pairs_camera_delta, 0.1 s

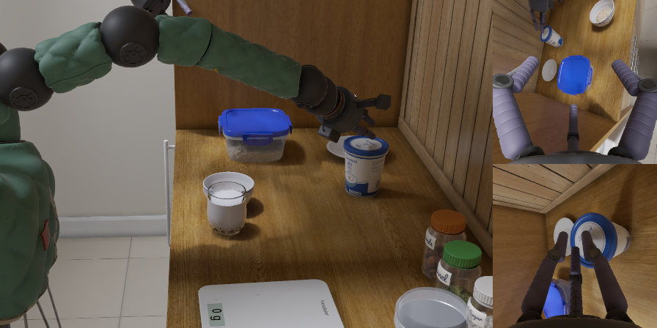R 253 -74 1531, 58 28 77, 40 72 -57, 23. L -159 -305 1684, 57 75 -34, -80 43 -41, 102. Camera 716, 2 -91 -42

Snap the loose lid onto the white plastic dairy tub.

R: position x=-32 y=-35 z=-50 rotation rx=-0.1 ry=+0.0 rz=+0.0 grip=+40 | L: position x=-3 y=-1 z=+0 rotation rx=+0.0 ry=+0.0 rz=-0.1
